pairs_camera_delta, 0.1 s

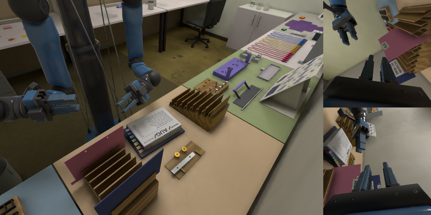R -287 -13 557, 98 -10 18, 5 -73 -68, 32. L -151 -1 657, -50 60 -62, 56 77 30, 21. Base. Camera 656, 5 -73 -68

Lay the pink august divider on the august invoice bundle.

R: position x=+0 y=+0 z=+0 rotation rx=+0.0 ry=-0.1 rz=-0.1 | L: position x=+3 y=+10 z=-10 rotation rx=-3.4 ry=+8.1 rz=-3.0 | base forward=+0 left=+0 turn_left=+0.0
